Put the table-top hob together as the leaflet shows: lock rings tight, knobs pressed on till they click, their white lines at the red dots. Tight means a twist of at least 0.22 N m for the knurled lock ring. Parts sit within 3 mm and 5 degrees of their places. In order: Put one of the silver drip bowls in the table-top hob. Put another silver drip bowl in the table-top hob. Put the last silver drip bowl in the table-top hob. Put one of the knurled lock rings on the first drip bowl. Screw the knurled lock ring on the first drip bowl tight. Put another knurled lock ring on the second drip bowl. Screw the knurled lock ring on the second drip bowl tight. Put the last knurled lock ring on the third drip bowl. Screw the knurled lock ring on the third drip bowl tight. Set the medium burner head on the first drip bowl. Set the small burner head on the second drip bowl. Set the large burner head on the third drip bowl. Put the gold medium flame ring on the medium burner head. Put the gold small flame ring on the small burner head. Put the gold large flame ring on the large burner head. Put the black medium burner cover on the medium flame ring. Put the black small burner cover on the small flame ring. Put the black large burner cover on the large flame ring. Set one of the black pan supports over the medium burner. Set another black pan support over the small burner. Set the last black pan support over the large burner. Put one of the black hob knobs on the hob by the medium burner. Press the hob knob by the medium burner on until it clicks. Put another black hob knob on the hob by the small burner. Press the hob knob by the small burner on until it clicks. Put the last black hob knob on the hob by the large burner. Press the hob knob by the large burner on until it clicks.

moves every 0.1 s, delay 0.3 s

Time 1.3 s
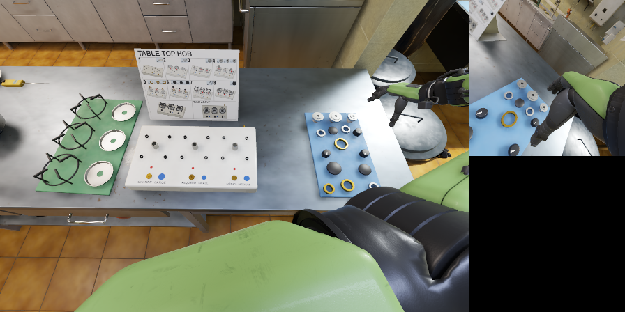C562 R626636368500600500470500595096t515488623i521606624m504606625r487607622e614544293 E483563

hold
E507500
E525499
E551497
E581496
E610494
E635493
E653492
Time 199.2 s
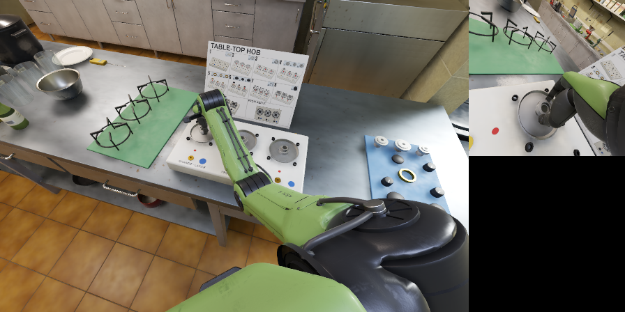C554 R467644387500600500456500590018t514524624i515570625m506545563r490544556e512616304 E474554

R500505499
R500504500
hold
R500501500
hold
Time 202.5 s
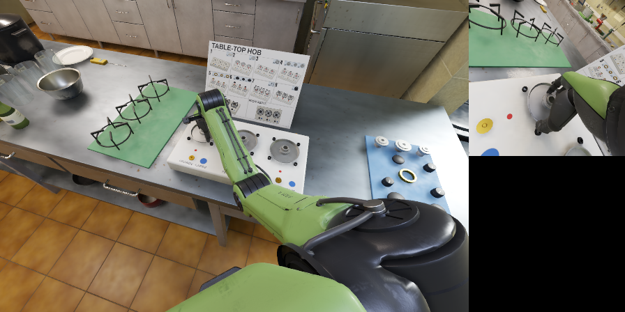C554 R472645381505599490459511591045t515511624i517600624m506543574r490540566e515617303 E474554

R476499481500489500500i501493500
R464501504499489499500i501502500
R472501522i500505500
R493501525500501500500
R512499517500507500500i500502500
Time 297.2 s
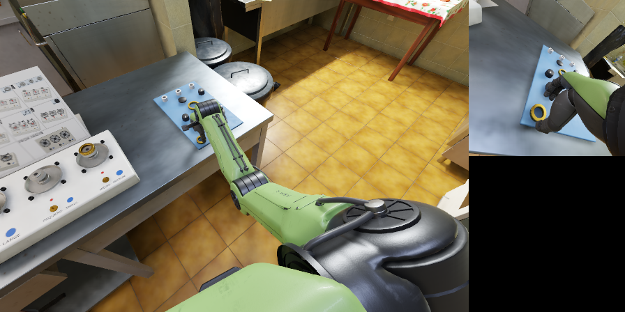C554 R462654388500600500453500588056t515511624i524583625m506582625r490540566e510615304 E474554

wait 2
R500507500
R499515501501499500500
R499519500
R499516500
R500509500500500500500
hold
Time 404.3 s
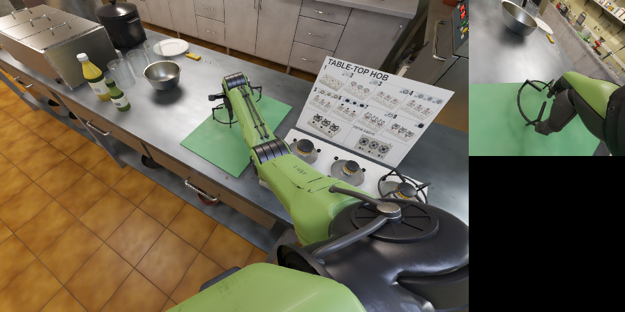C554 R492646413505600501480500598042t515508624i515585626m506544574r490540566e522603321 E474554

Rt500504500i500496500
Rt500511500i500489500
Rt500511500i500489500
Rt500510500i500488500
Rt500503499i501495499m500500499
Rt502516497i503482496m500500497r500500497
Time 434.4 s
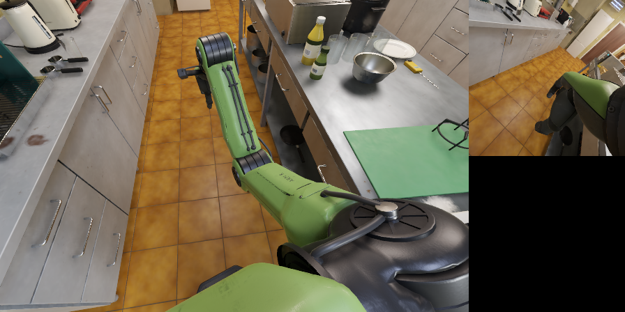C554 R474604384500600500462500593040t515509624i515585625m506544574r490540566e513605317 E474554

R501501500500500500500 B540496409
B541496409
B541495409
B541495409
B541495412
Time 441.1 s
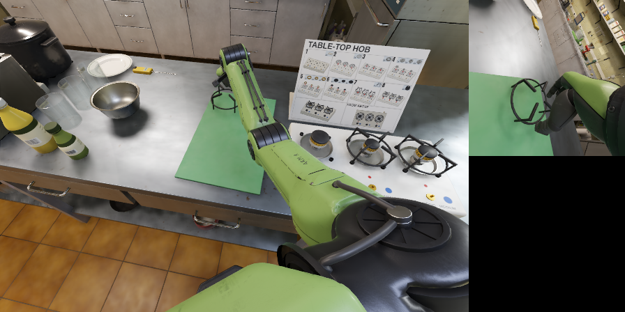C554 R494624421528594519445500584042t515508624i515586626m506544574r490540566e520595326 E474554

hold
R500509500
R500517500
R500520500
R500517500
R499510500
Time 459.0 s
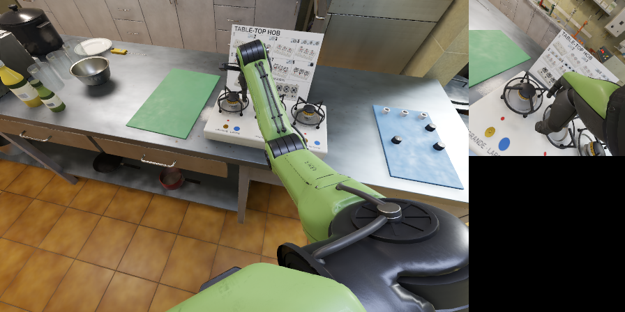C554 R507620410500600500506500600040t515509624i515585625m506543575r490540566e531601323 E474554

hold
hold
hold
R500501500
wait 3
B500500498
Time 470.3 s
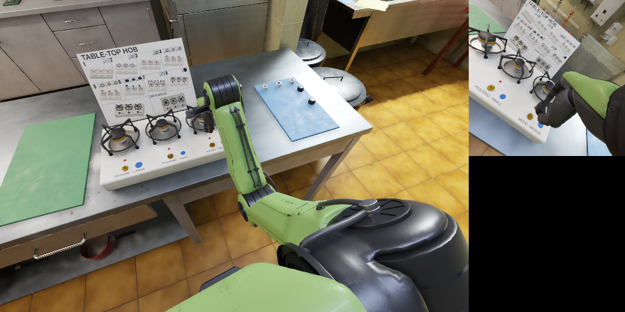C554 R476619367500600501456499590016t517525624i515568625m507545563r490543556e515620300 E474554

hold
hold
hold
R499510505500501500500
R500521508
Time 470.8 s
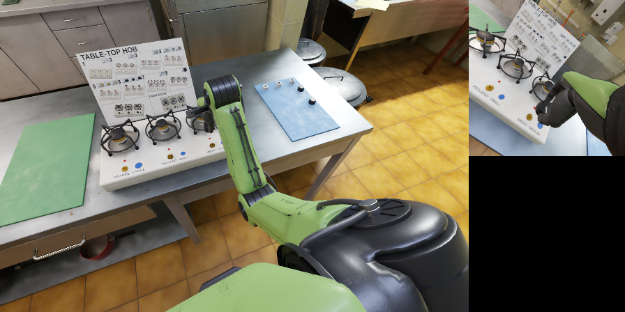C554 R477619367500600501456499590016t517525624i515568625m507545563r490543556e515620300 E474554

R500532508499502500500
R500538507
R500536505
R500529502
R500517500
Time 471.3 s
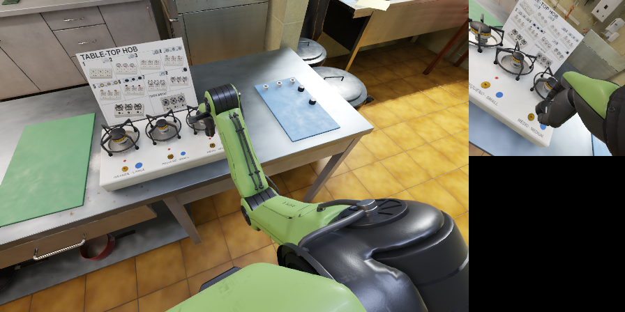C554 R476631370500600499458500591016t517525624i515568625m507545563r490543556e517623296 E474554

hold
Rt501520494
hold
hold
hold
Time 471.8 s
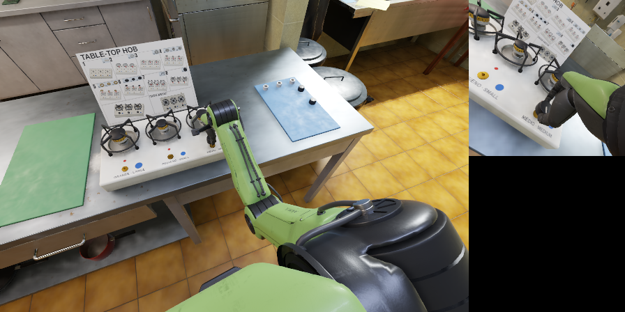C554 R477640371500600500458500591016t517525624i515568625m507545563r490543556e519625293 E474554

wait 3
R501500500
hold
hold
R500500500500500500500
hold
Rt500520494
R500502501
R501504501
R501506500
R500506500
R500506500
R500505500
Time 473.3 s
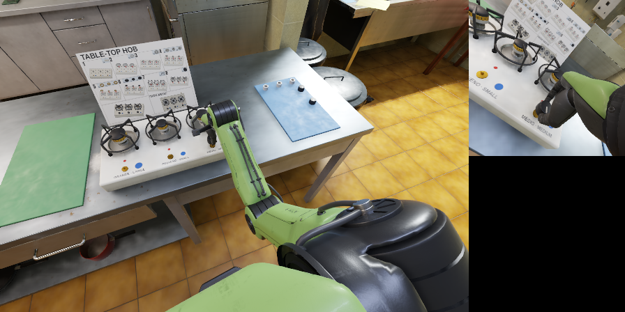C554 R477641371500600500458500591016t515526624i515568625m507545563r490543556e520625292 E474554

R500505500
R500505500
R500506500
R500505500
R500503500
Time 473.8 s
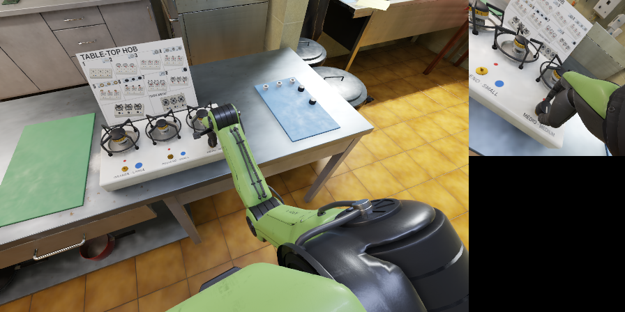C554 R477644371500600500458500591016t515526624i515568625m507545563r490543556e520626291 E474554

hold
hold
R500500500
Rt501515496i502484495
Rt500505499i500495499
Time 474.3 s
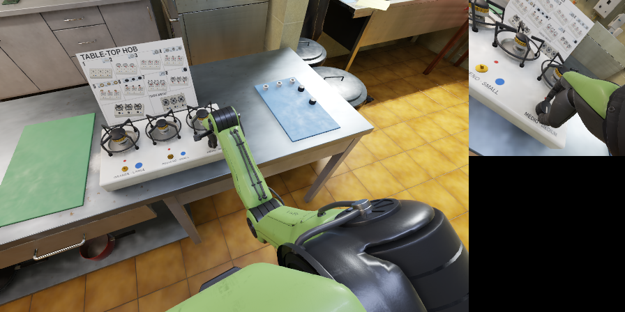C554 R477646371500600500458500591016t516526624i515568625m507545563r490543556e521626291 E474554

Rt500499500i500501500
Rt500498500i500502500
Rt500497500i501503500
Rt500496500i500504500
R500500500t500490500i500510500m500499505r500499504
Rm500498507r500499505
Rm500499509r500499505
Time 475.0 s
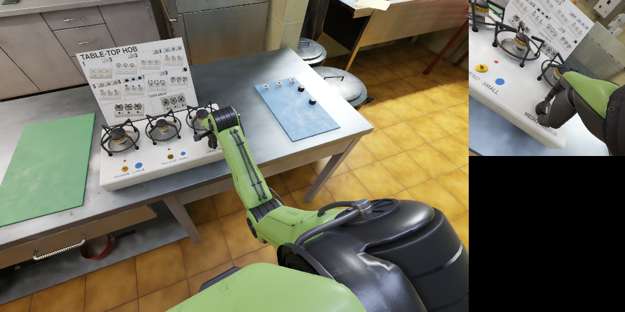C554 R477646371500600500458500591021t516522624i516571626m507545563r490543556e521626291 E474554

Rm500500506r500499505
Rm500501504r500499505
hold
hold
Rm500500501
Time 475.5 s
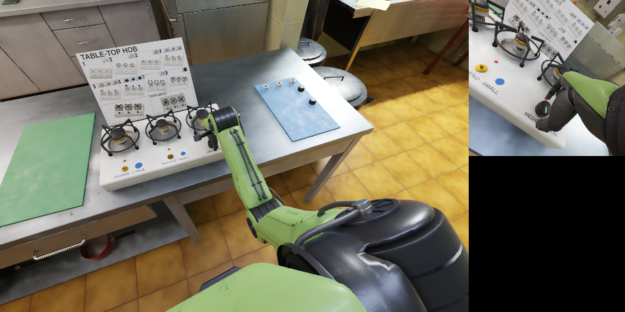C554 R477646371500600500458500591034t515513624i515580626m507543572r490541563e521626291 E474554

hold
R501500500
R507500499500502500500
R513501498500504500500
R515501496500505500500
R515500494500504500500
R512500491500503500500
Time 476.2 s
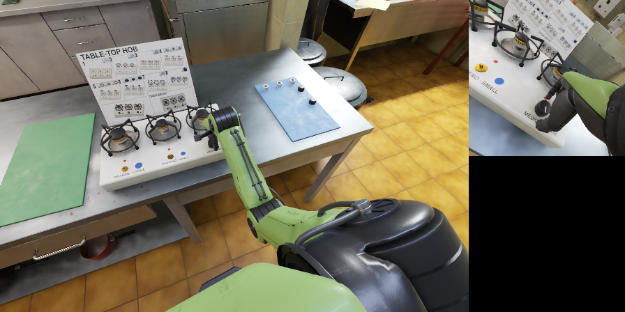C554 R479646371500600500460500592034t515513624i515581626m507543574r490540566e523627290 E474554

R509500489
R503499491500500500500
R498500495500498500500
R494500501
R493500506
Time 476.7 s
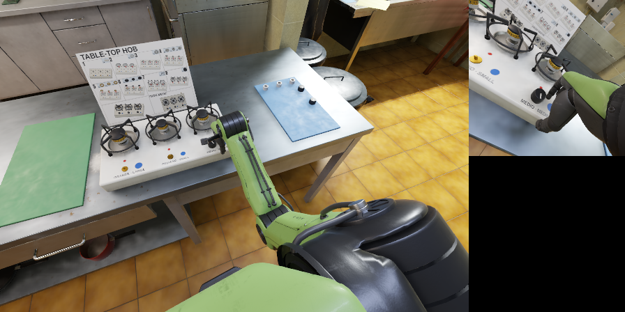C554 R485646367500600500465500594034t515513624i515581626m507543574r490540566e527629287 E474554

R492500507500498500500
R491500505500497500500
R490500502500497500500
R490500501500497500500
R491500499500497500500i500499500
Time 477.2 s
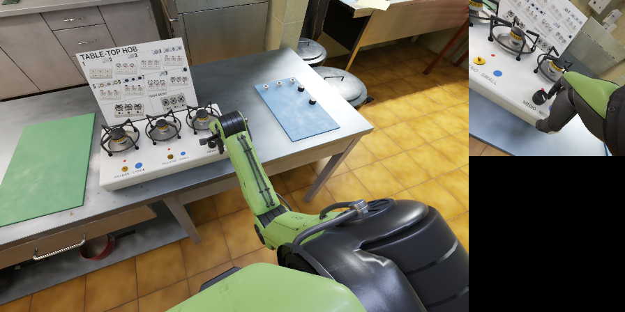C554 R482646368500600500462500593035t515513624i515581626m507544574r490540566e524628288 E474554

R491500497500497500500
R492500494500496500500
R493500493500497500500
R494500497500498500500
R495500502
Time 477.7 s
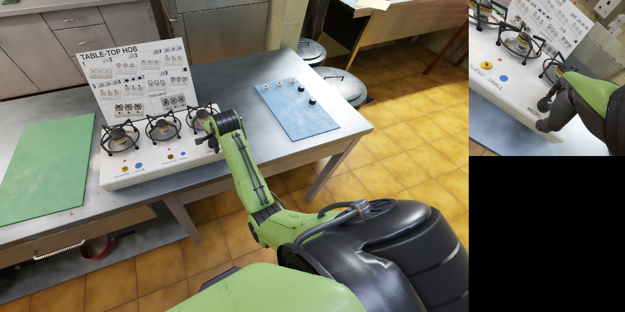C554 R477646368500600500457500590035t515513624i515581626m507543574r490540566e521627288 E474554

R503500509500502500500
R510500512500505500500
R509499509500505500500
R504499504
hold
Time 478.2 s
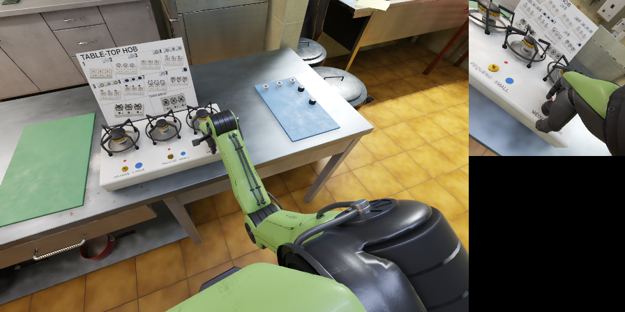C554 R476646369500600500456500590034t515513624i515580626m507544574r490540566e521627290 E474554

hold
hold
hold
R501500496
R502500493500499500500
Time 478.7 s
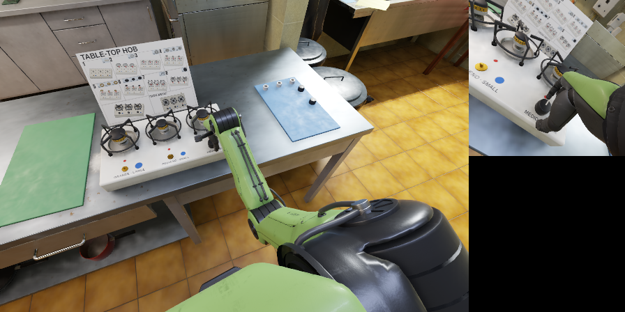C554 R478646371500600500459500591034t515513624i515580626m507543574r490540566e521626290 E474554

R500500493
R498500497500499500500
R497500502
R497500505
hold
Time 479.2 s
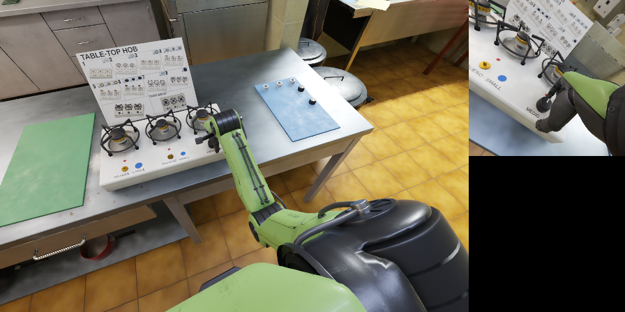C554 R478646369500600500459500591035t515513624i515581626m507544574r490540566e522627289 E474554

R499500501
hold
hold
hold
R499493501
R500486500
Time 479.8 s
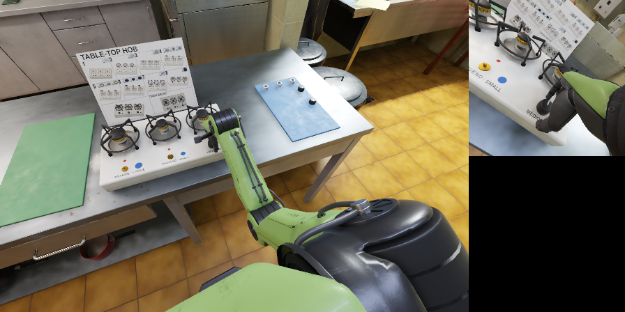C554 R477646370500600500458500591034t515513624i515580626m507544574r490540566e521627290 E474554

R503486493
R506491486
R507497484
R506500486
R503502492
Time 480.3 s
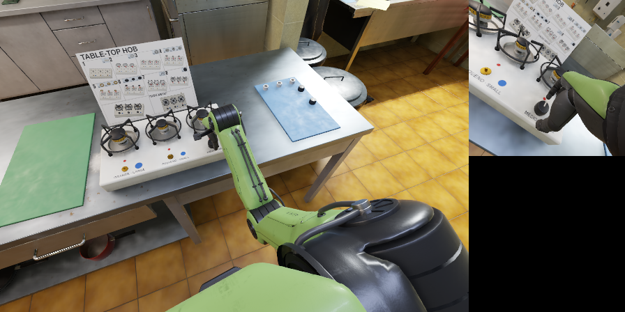C554 R478641367500600500458500591034t515513624i515580626m507544574r490540566e521627289 E474554

hold
hold
hold
hold
R500501500
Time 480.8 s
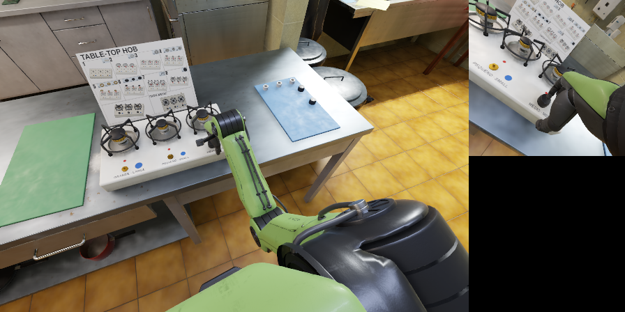C554 R480641364500600500458500591034t515513624i515580626m507544574r490540566e523628286 E474554

R500504500
R500505500
R500505499
R500507499
R500508500
hold
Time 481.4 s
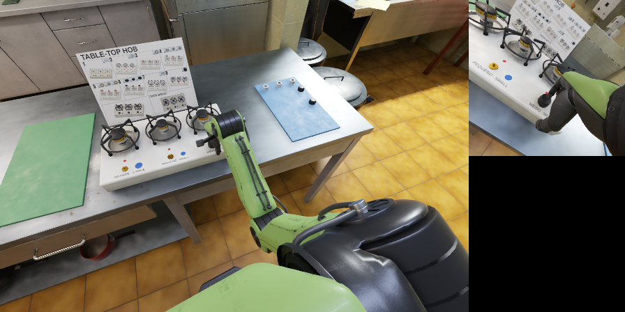C554 R480642364500600501458499591034t515513624i515581625m507544574r490540566e523629286 E474554

hold
R500496500
R500482500
R497464505
R494455510
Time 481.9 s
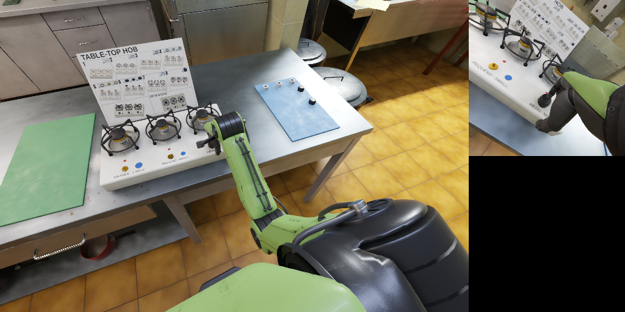C554 R480642364499600501458499591035t515513624i515581625m507544574r490540566e523629286 E474554

R488459522
R481470535499499499500
R476485545
R475495547499499499500
R478500542
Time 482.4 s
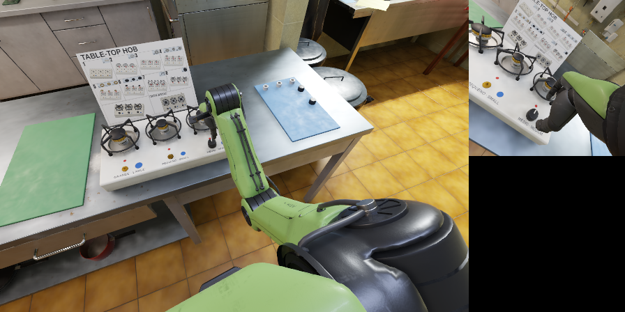C554 R475623373500600500457500590034t515513624i515580625m507544574r490540566e514619302 E474554

R482500534500499500500
R490500519
R496500507
hold
hold
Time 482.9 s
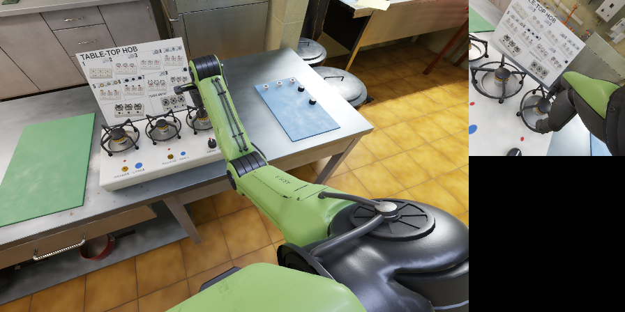C554 R464622391502600497456503590034t515513624i515580625m507544574r490540566e507605314 E474554

R501501499 B500500499
B497500492
B492500479
B486500464
R503498498 B481501451
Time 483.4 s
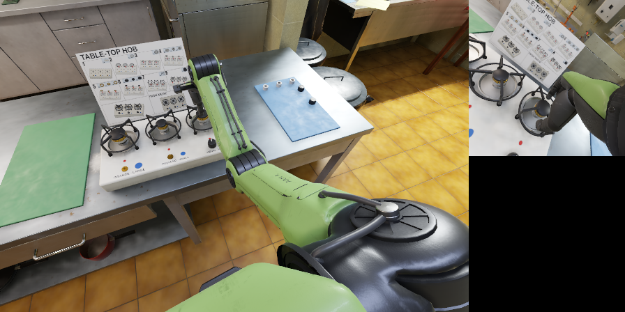C554 R464622391501600498456502590034t515513624i515580625m507544574r490540566e508605314 E474554

B477501440
R502499499 B474501433
B473502429
B472502427
B474502431
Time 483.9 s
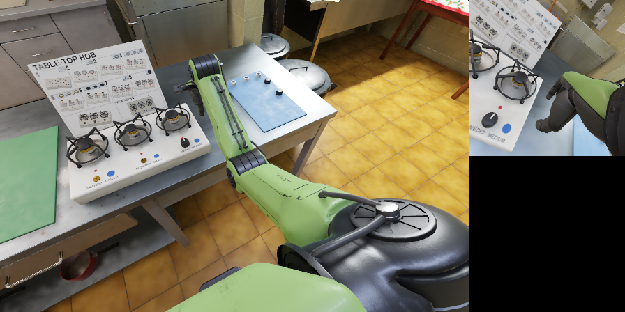C554 R465622392501600498456502590034t515513624i515580625m507544574r490540566e507605314 E474554

B476501437
R499500500500500500500 B479501445
B483501456
B489501468
R499500501 B495500484
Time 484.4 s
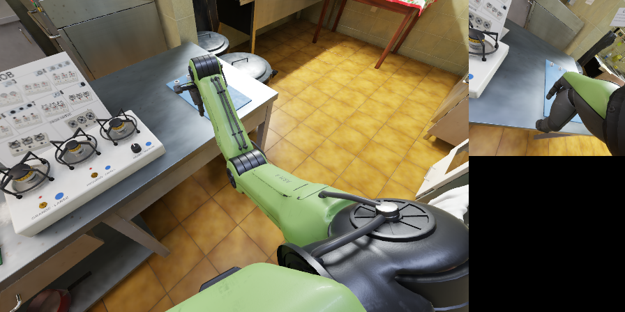C554 R464622392501600498456502590034t515513624i515580625m507544574r490540566e507605314 E474554

R497501502 B502500494
B511500497
B521500494
B531500489
B541500486
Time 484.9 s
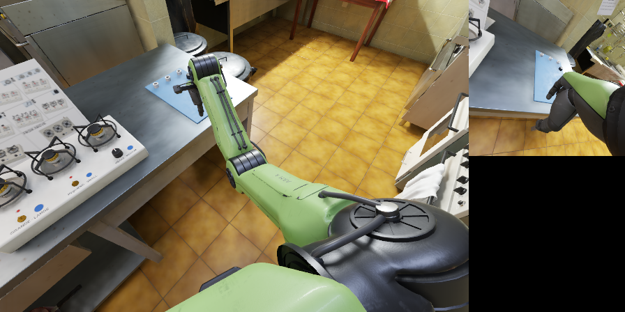C554 R464622392501600498456502590034t515513624i515580625m507544574r490540566e507605315 E474554

B549499484
B556499483
B561499484
B565499484
B568499482
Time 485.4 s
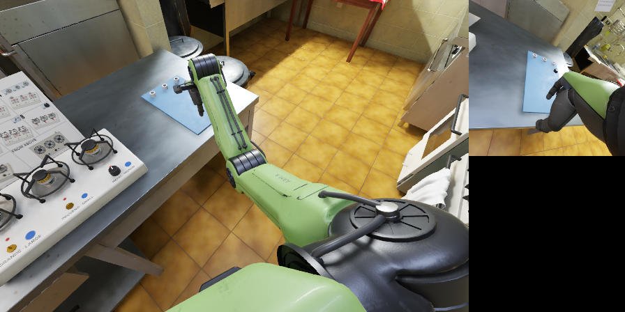C554 R464622392501600498456502590034t515513624i515580625m507544574r490540566e507605314 E474554

B570499482
B570499482
B568498482
B565499483
B559499487
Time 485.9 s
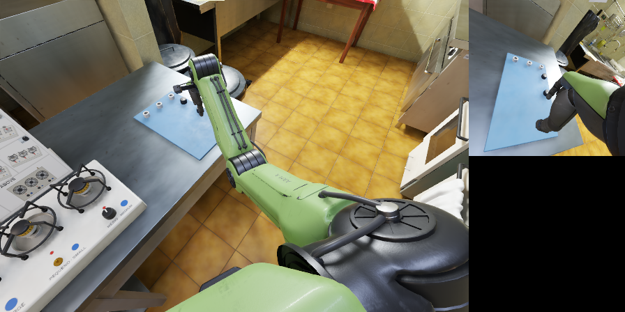C554 R464622392501600498456502590034t515513624i515580625m507544574r490540566e507605314 E474554

B553499488
B545499488
R501499498 B537499492
B528499494
B518499497
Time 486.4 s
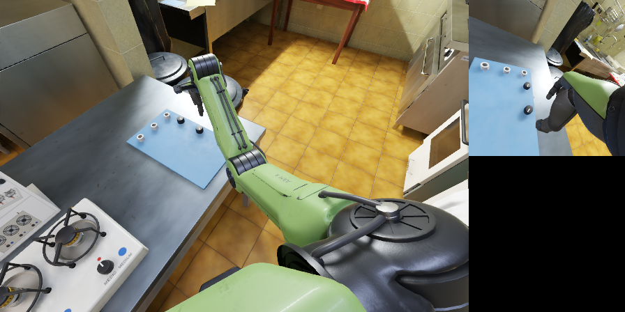C554 R464622392501600498456502590034t515513624i515580625m507544574r490540566e508605313 E474554

B508500500
hold
hold
hold
hold
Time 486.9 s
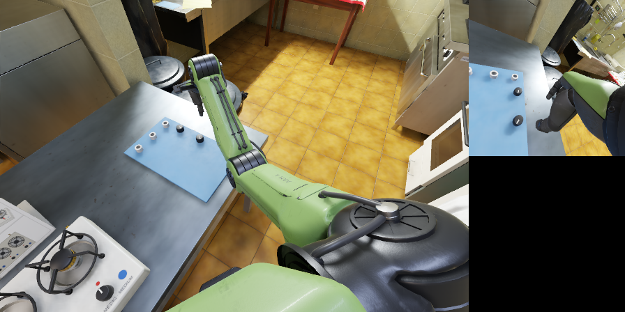C554 R464622392501600498456502590034t515513624i515580625m507544574r490540566e507605314 E474554

hold
hold
hold
R496509497501499500500t500502500i500498500
R492520496501497501500t500505500i500495500m500500499
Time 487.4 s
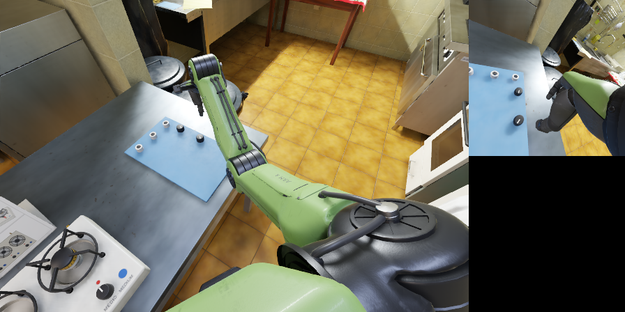C554 R464622392501600498456502590034t515513624i515580625m507544574r490540566e507605314 E474554

R491532496501497501500t500502500i500499500m499500500
R492538497501498501500
R495543497
R498543499
R500537500
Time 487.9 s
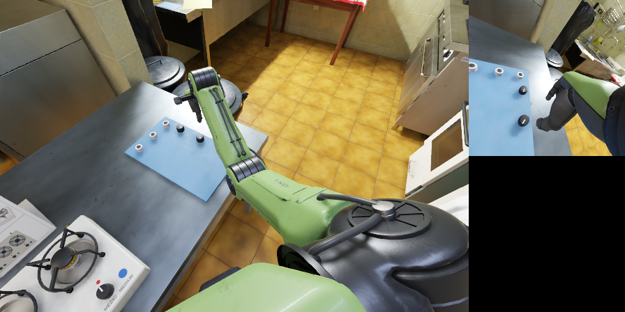C554 R461634390500600500453500588030t516515624i515578626m506543574r490540566e507609310 E474554

R500528500
R500515499
R500505499
hold
hold
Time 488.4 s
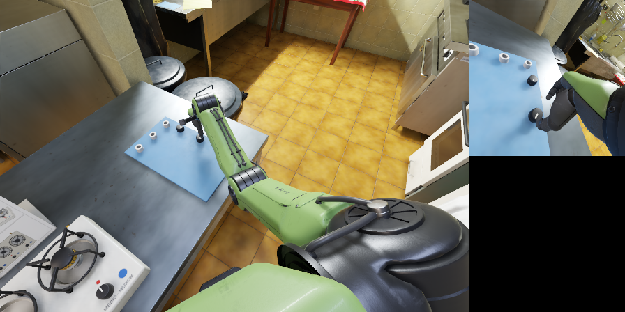C554 R461651390500600499453500588031t515515624i515579625m506543574r490540566e509613306 E474554

hold
R500510500501499500500
R499519500
R499523500
R500519501500500500500
R500512500
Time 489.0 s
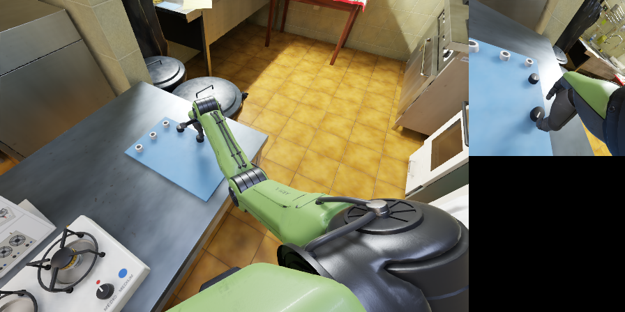C554 R460655390500600500452500588031t515515624i515579625m506543574r490540566e509614306 E474554

hold
hold
hold
Rt500508500i500492500
Rt500511500i500488500
Rt500511500i500488500
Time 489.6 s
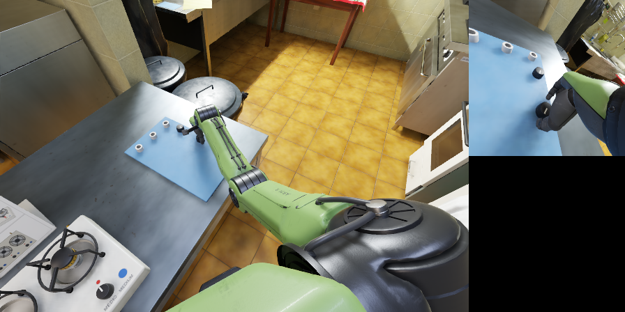C554 R460660390500600500452500588031t515515624i515579625m506543574r490540566e509614305 E474554

Rt499510500i500487500
Rt500501500i500496499
Rt501508498i502489497m501500498r500500498
Rt502516495i503483494m501500497r500500497
Rt502520494i503482494
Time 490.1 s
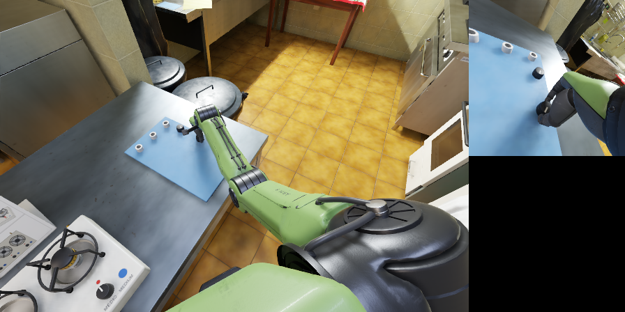C554 R460660390500600501452499588017t515524625i515568627m506543574r490540566e509614305 E474554

R500493500t502522494i503480494m500500497r500500497
R500479500i502480494m500500497r500500497
R500463500m500500497
R500451500m500500497r500500497
R500444500
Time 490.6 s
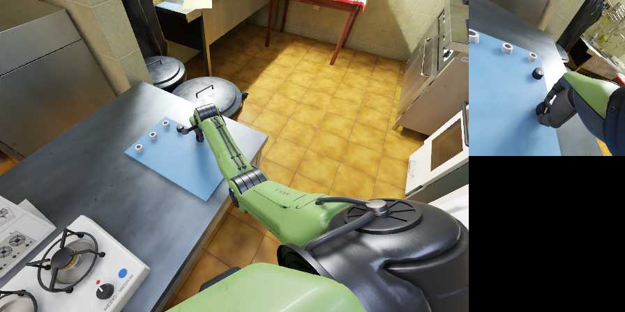C554 R460657390500600500452500588016t515524624i516567626m507544570r490541561e509614305 E474554

R499441500m500500497r500501497
R499445500
R499451500m500500497r500501498
R500466500
R500484500
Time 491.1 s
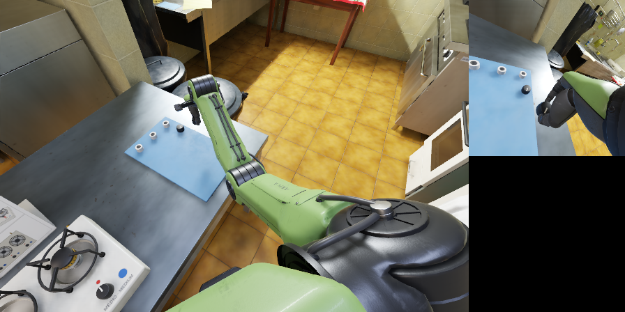C554 R460628390500600501452499588016t515524624i515567625m507544565r490541557e506608310 E474554

Rm500501499r500501499
hold
hold
hold
hold
B498500505
